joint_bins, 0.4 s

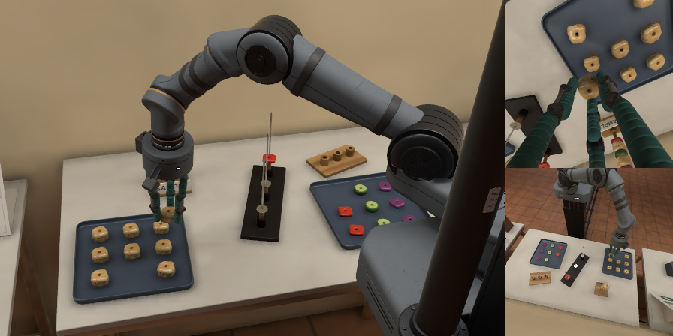R joints -25 -30 60 73 -19 48 32, 501 455 119, 11 4 -99, -25 97 1, 35. Torso joints 905. Base. Camera -481 524 939, 79 -20 -58, -23 -97 2

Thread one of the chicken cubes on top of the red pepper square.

151 136 108 139 129 136 95 54 128 128 128 128
